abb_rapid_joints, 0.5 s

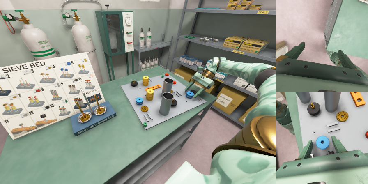R joints 96 86 -106 54 -80 110 -152, 374 -604 43, 11 59 -80, 98 -19 -1, 64. L joints 156 74 -127 110 154 -127 78, 409 406 232, 0 0 -100, 0 -100 0, 110. Torso joints 275. Base. Head -34 40. Camera 162 -48 459, 63 -43 -65, -56 -83 0
T_ROB_R: MoveAbsJ [96.4,86.0,-105.7,54.4,-80.0,109.7,-152.1], vmax, fine, tool0;
T_ROB_R: g_MoveTo 63.6;
T_ROB_L: MoveAbsJ [155.9,74.0,-127.0,109.6,154.0,-127.2,78.1], vmax, fine, tool0;
T_ROB_L: g_MoveTo 110.0;
Set_torso [274.7];
Set_base [0.0,0.0,0.0];
Set_head [-34.3,40.2];

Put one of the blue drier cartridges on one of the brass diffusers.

T_ROB_R: MoveAbsJ [95.5,85.7,-106.0,54.3,-78.9,108.6,-152.1], vmax, fine, tool0;
T_ROB_R: g_MoveTo 23.6;
Set_base [0.0,0.1,0.0];
Set_head [-34.2,40.2];
